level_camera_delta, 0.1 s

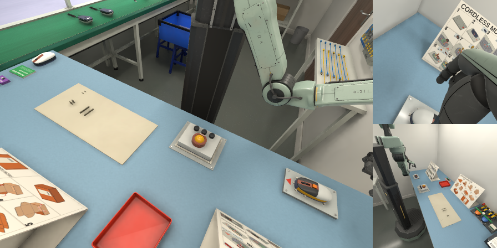R 609 433 217, 7 100 -4, -47 0 -88, 69, tips 19 -4 149, 20 116 150, 8 53 90, -14 48 80. Base. Camera 621, 9 76 64, 99 -11 0

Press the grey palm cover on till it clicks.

done
